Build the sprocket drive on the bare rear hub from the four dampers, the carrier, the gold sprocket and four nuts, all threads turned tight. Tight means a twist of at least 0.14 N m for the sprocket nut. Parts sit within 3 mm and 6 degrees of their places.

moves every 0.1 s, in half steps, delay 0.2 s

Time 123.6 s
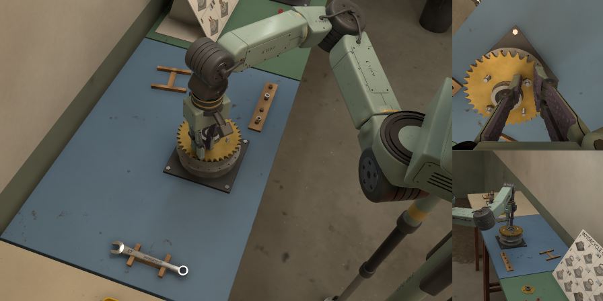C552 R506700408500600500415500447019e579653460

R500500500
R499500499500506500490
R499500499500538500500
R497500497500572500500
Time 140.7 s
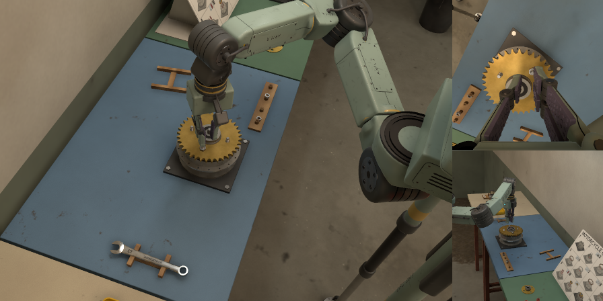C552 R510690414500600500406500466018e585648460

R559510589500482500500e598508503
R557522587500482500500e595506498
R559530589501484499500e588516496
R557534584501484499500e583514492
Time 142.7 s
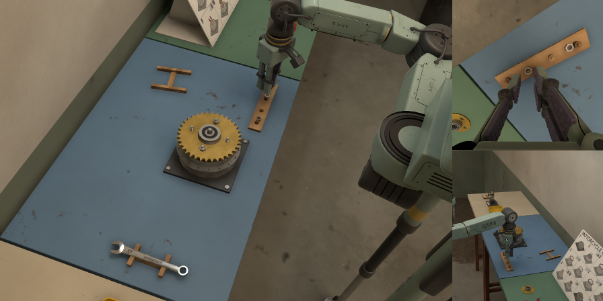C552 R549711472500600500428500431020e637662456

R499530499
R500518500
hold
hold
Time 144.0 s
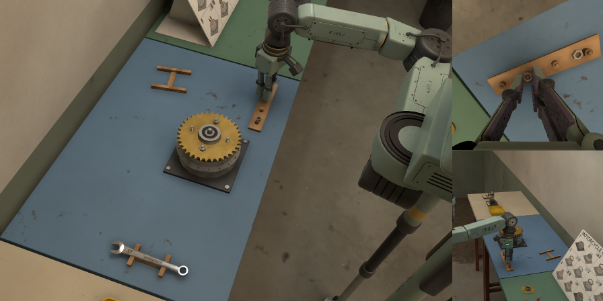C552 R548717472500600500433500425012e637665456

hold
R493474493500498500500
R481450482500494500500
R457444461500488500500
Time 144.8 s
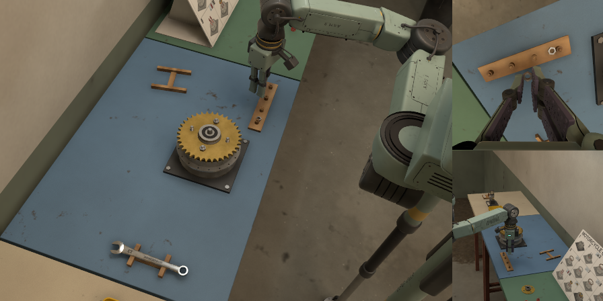C552 R538706463500600501441501419012e626658460

R426460430499480501500
R426464430500480500500
R424468429500480500500
R423474427500480500500
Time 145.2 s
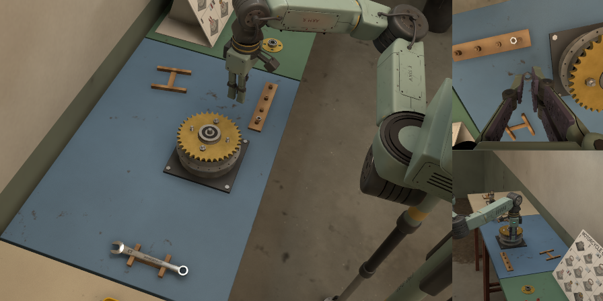C552 R523698448500600501453501411012e608652462

R423484427499480501500
R423494427499480501500
R427502434499482501500
R447512451500488500500
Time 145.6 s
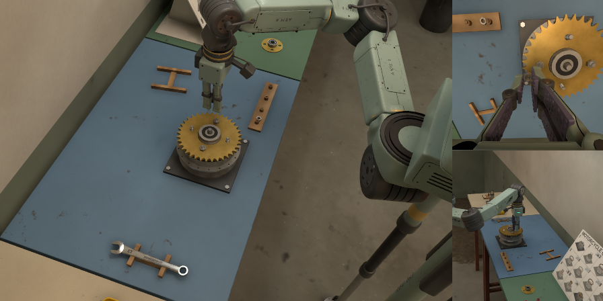C552 R507693433500600501467501406012e588649461

R471522472499492501500
R489518489
hold
hold
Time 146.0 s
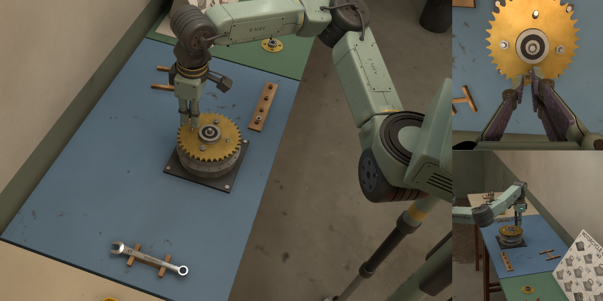C552 R498696424500600500475500403012e579650460

hold
R500502500
R499504501
R499506501501500499500
R500508500
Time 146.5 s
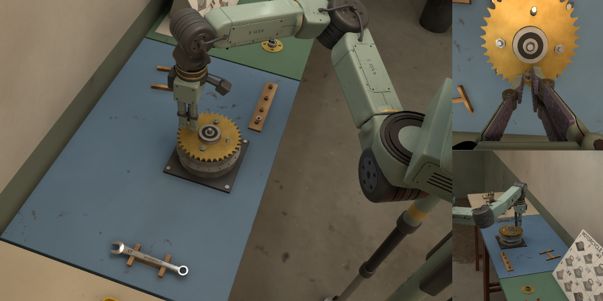C552 R498696423500600500475500403012e579650460

R500508500
R500508500
R500508500
R500508500
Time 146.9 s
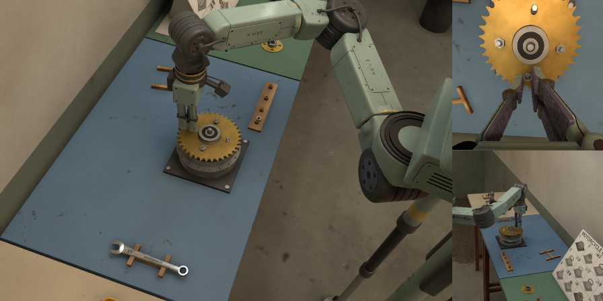C552 R497698424500600501475501403012e579651460

R500506500
hold
hold
R501504501500538500500
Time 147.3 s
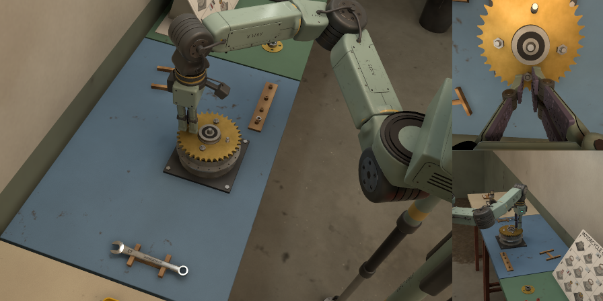C552 R497699424500600501475501403012e579651460

R501504504500578500500e510474496
R503504503500600500500
R503504503501604501500
R504504501501600501500
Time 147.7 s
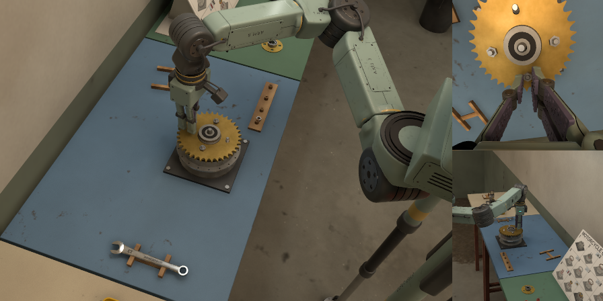C552 R498699424500600500436500423012e580647459

R504504501500584500510
R500502500500512500506
R497500497500436500500
R496498496500392500500
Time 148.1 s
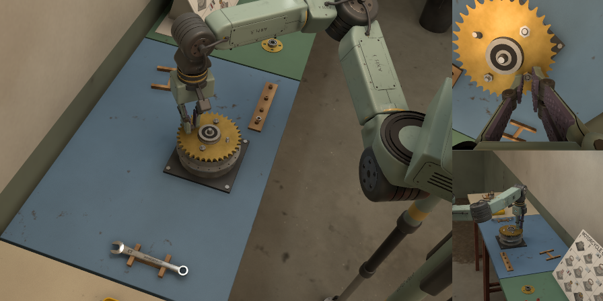C552 R498699425500600500407500462017e582643458

R497498497500384500500
R497500497500386500500
R499500496501406499490
R499500499501480499500
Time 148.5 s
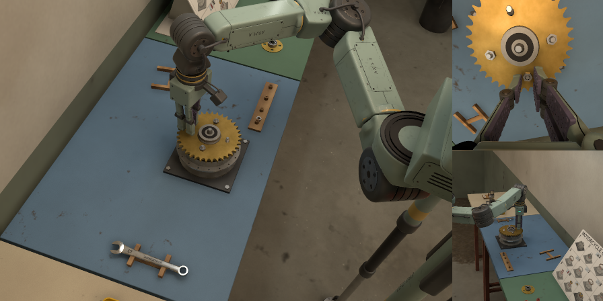C552 R497699424500600500461500408018e580650460

R501500501500564500500
R501500504500606500500e513466493
R504500504500616500500
R504500504501612501500
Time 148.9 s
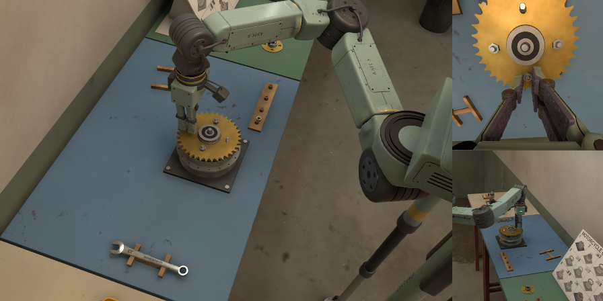C552 R498699424500600500442500419013e580648459

R504500501501594501510
R500500500500520500506
R497500497500436500500
R496500499500392500500
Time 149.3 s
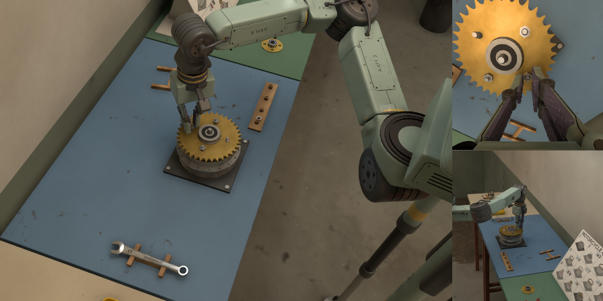C552 R498699424500600500408500461018e582643458

R497500497500386500500
R497500494501390499500
R499500496501404499490
R500500500500482500500
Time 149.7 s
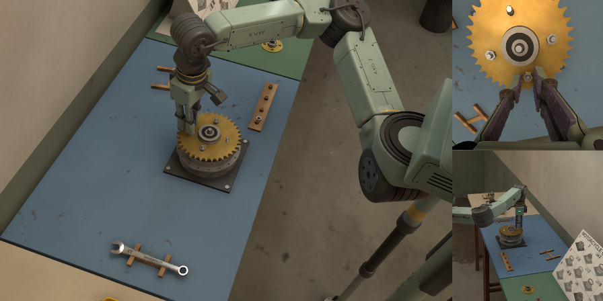C552 R497699424500600500462500407018e579650460

R501502504500564500500e507478496
R501502504500608500500
R503500503500616500500
R504500504500612500500
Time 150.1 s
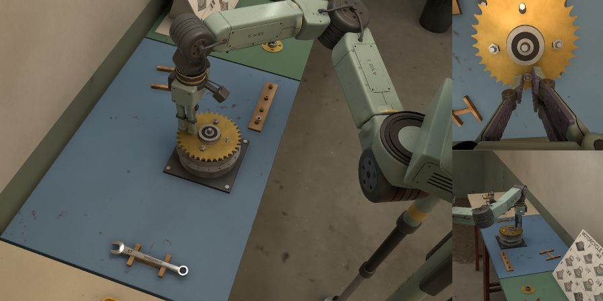C552 R498699424500600500442500419013e580648459

R504500501500594500510
R500500500500518500506
R497500500500438500500
R496502499500394500500
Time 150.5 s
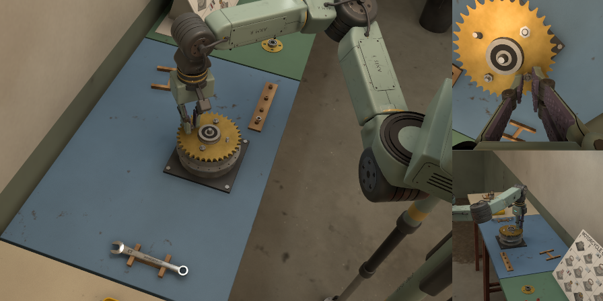C552 R498699424500600500408500461018e582644458

R496500496500382500500
R497500494500386500500
R499500496501406499490
R500500500501484499500e499496499
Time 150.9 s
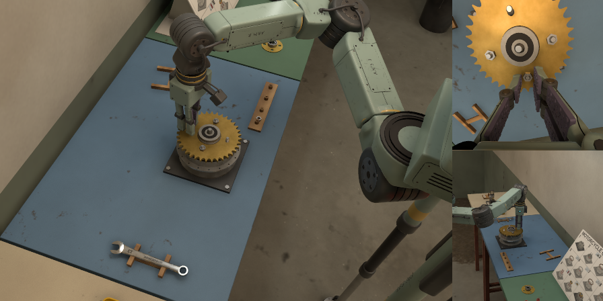C552 R497699424500600500463500407019e579651460

R500500503500564500500
R501500504501608501500
R504500504501616501500
R504500504501614501500
